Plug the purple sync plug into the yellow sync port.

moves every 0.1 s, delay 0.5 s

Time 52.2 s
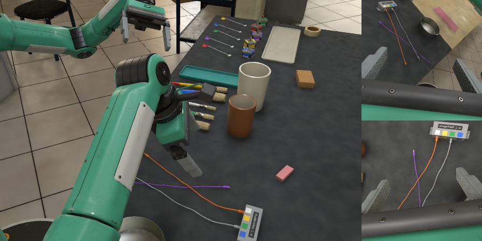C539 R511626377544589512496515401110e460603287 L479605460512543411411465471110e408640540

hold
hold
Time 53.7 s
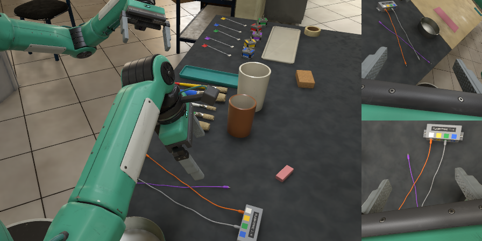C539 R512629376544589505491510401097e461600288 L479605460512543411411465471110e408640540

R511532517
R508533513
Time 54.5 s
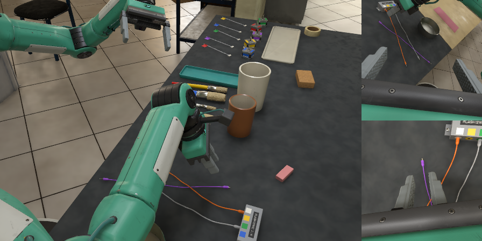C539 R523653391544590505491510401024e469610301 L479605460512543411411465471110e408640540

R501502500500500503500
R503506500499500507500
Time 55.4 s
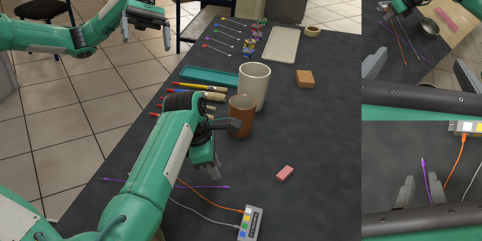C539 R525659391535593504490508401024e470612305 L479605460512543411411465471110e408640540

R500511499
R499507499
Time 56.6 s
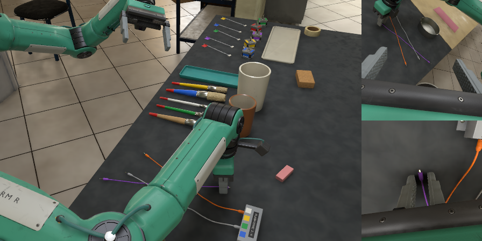C539 R530673391508600499488500401009e474617315 L479605460512543411411465471110e408640540

R498477490500504500500
R498475479500506500500
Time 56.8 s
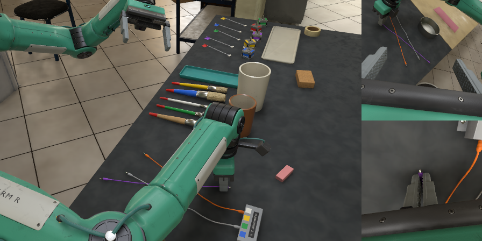C539 R530673391508600499488500401005e474617315 L479605460512543411411465471110e408640540

R497483467500509500500
R497494458500511500500e488495471
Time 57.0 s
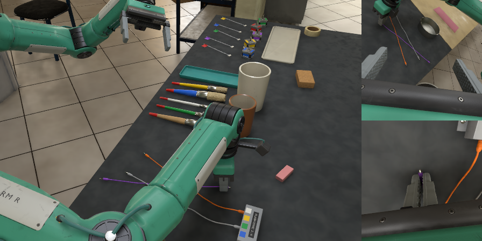C539 R530673391508600499488500401005e474617315 L479605460512543411411465471110e408640540

R497501458500510500500e487497472
R499504464500509500500e487500476
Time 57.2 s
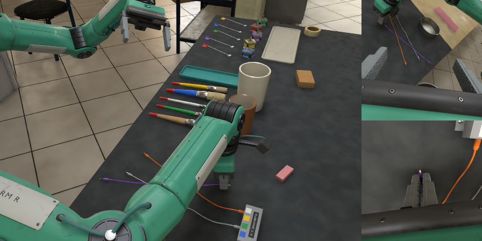C539 R530670391508600499486500401005e474615315 L479605460512543411411465471110e408640540

R502511477500506500500
R505515489
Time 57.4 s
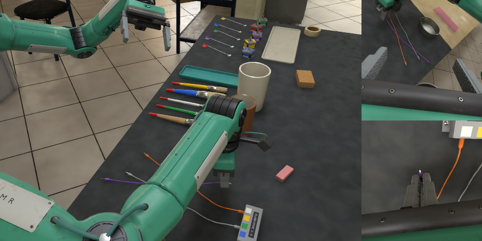C539 R529664387508600498482500402005e473613311 L479605460512543410411465471110e408640540

R505513496
R503508498500500500500
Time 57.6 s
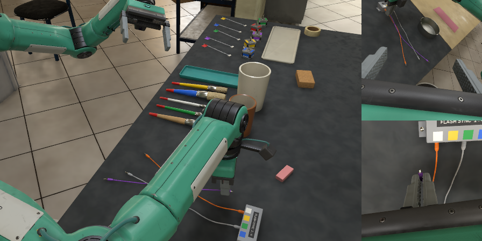C539 R529663377508600498473500404005e470612304 L479605460512543410411465471110e408640540

R501502499
L498499500
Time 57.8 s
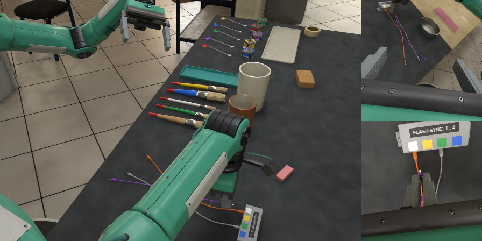C539 R529664369508600497467500406005e467612298 L479605460512543411411465471110e408640540

hold
hold
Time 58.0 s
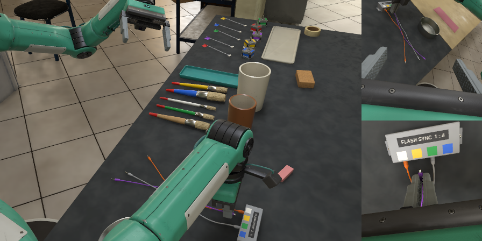C539 R530667366508600497465500406005e466613297 L479605460512543411411465471110e408640540

hold
hold
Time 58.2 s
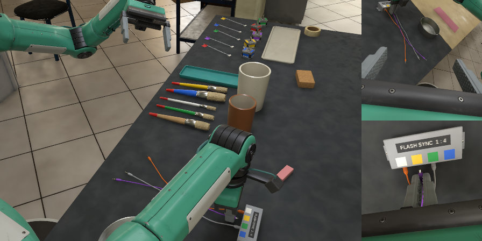C539 R531669366508600497465500406005e466614298 L479605460512543411411465471110e408640540

hold
R501499500500501500500
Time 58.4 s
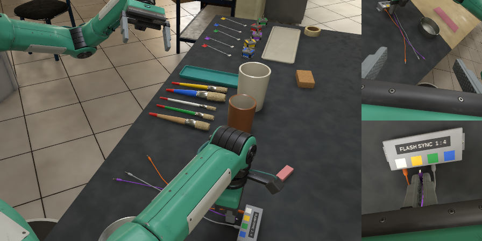C539 R531670366508600497465500406005e466614298 L479605460512543411411465471110e408640540

R503499499500502499500
R503499499500502499500
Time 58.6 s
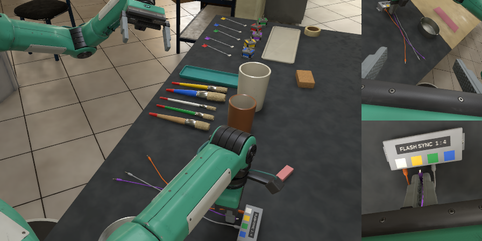C539 R531669366508600497465500406005e466614298 L479605460512543411411465471110e408640540

R503499498
R503499499
R504499498
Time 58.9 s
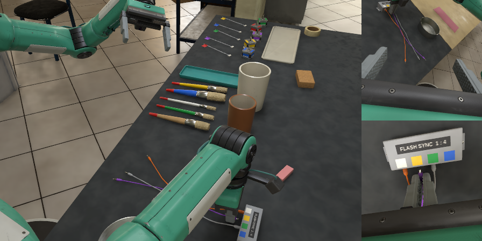C539 R531669366508600497465500406005e466614298 L479605460512543411411465471110e408640540

R504499498
R505499497
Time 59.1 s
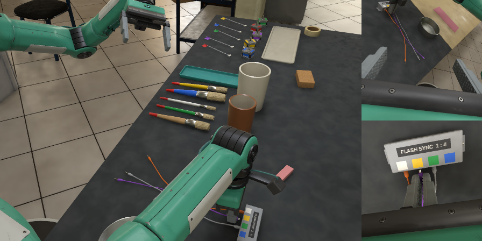C539 R532670366509600497463500407005e466614298 L479605460512543411411465471110e408640540

R506499497
R507499497
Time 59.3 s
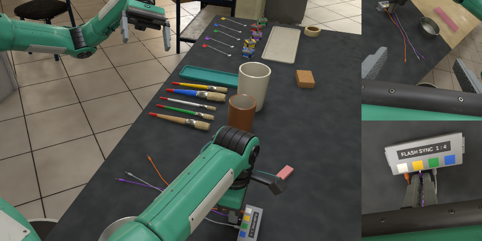C539 R533669365508600497463500407005e467614298 L479605460512543411411465471110e408640540

hold
hold
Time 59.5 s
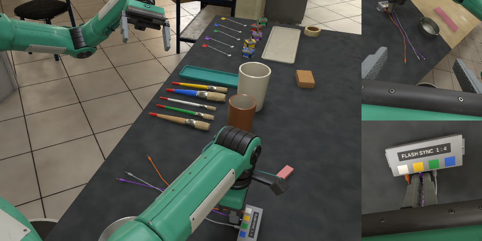C539 R533669365508600497463500407005e467614299 L478605460512543411411465471110e408640540

R502499499
R500499500
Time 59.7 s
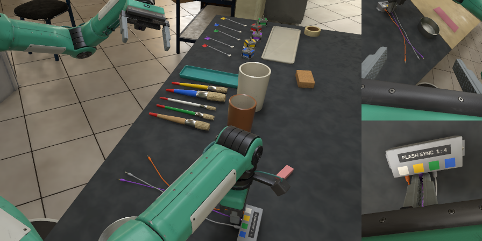C539 R534669365508600497463500407005e467614299 L478605460512543411411465471110e408640540

R499499500
R498499500
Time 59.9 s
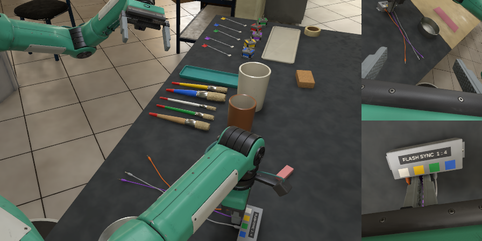C539 R534669365507600497463500407005e467614299 L478605460512543411411465471110e408640540

hold
R499499500
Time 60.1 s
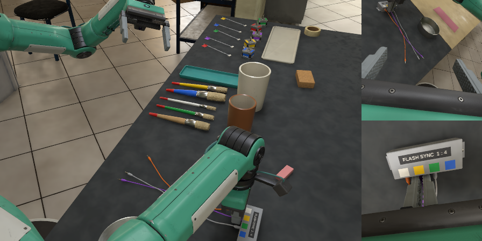C539 R534669365507600497463500407005e467614299 L478605460512543411411465471110e408640540

hold
hold
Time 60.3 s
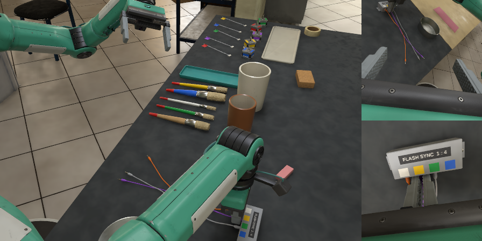C539 R534669365508600497462500407005e467614299 L479605460512543411411465471110e408640540

hold
R499499500500500500510
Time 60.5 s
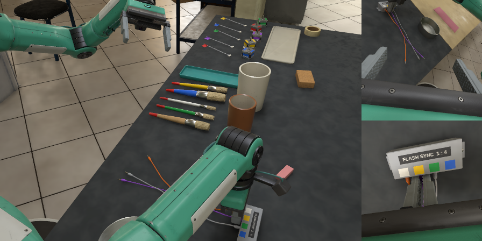C539 R534669365509600497462500407005e467614299 L479605460512543411411465471110e408640540

R499499500500500500505
hold
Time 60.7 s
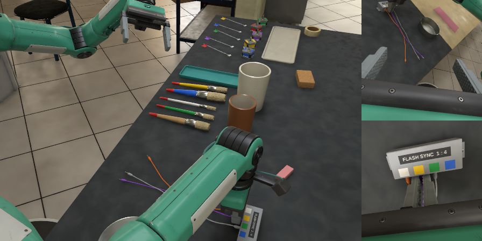C539 R534669365509600497463500407005e467614299 L479605460512543411411465471110e408640540

hold
R499496500
R499490500
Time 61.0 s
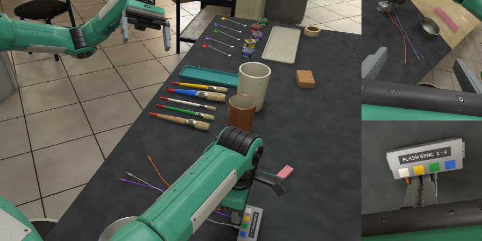C539 R534669365509600497463500407005e467614299 L479605460512543411411465471110e408640540

R498482500500500498500
R496472501499500495500
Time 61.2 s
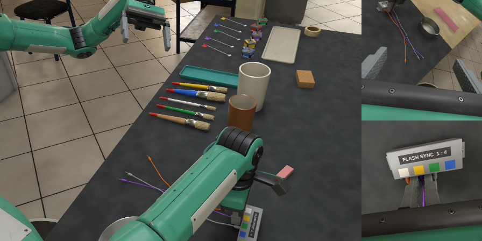C539 R534670365509600497463500407010e467614299 L479605460512543411411465471110e408640540

R493467502499500491516
R490469503500500486500
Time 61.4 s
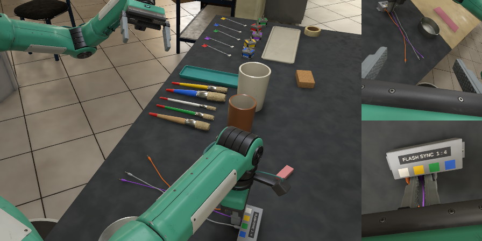C539 R534669365508600497463500407010e467614299 L479605460512543411411465471110e408640540

R489472503500500484522
R489471503500500483500
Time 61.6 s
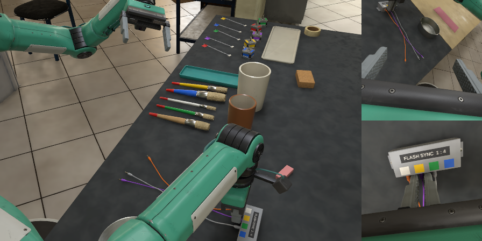C539 R534667365509600497463501407010e467613299 L479605460512543411411465471110e408640540

R490475503500500485517
R492484503500499490500
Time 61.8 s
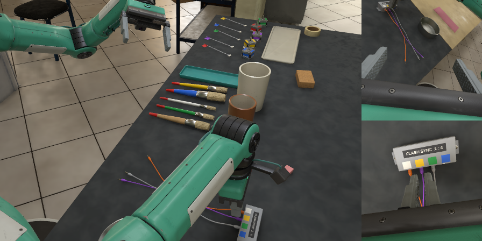C539 R533660365514599496463502407011e467611297 L479605460512543411411465471110e408640540

R496492502500499495500
R498496501
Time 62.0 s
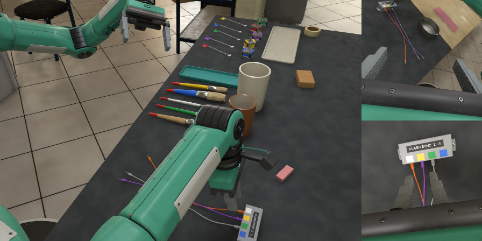C539 R531654366526597496463506407037e465609294 L479605460512543411411465471110e408640540

hold
hold
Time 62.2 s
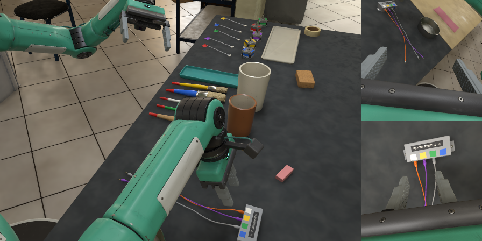C539 R529647367538592496464511407053e463607291 L479605460512543411411465471110e408640540

hold
hold
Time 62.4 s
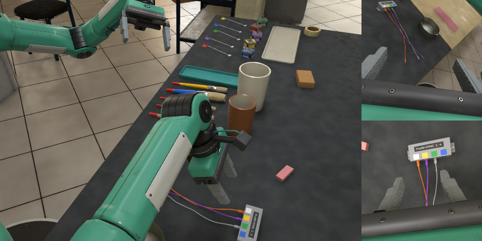C539 R528645367543590496466512407060e462606289 L479605460512543411411465471110e408640540

hold
hold
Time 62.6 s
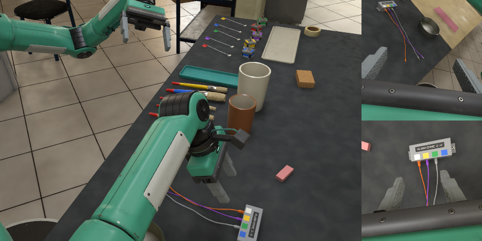C539 R528644368544590496466513407060e462606289 L479605460512543411411465471110e408640540

R499499500
hold
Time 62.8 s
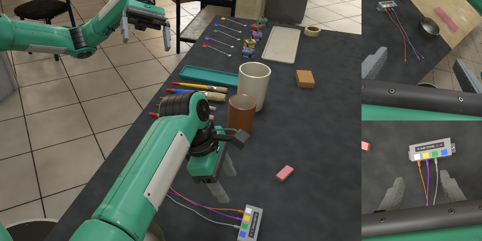C539 R528644367544590496466513407060e461606289 L479605460512543411411465471110e408640540

hold
hold
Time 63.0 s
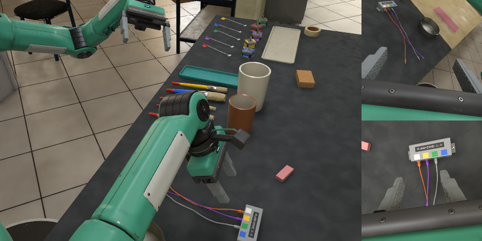C539 R528644367544590496466513407060e461606289 L479605460512543411411465471110e408640540

hold
hold
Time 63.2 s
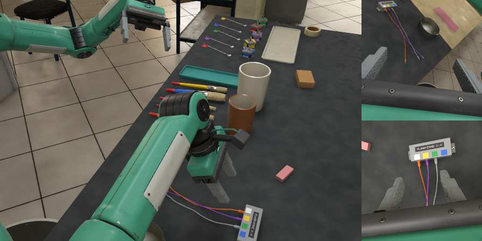C539 R528644367544590496466513407060e461606289 L479605460512543411411465471110e408640540

done
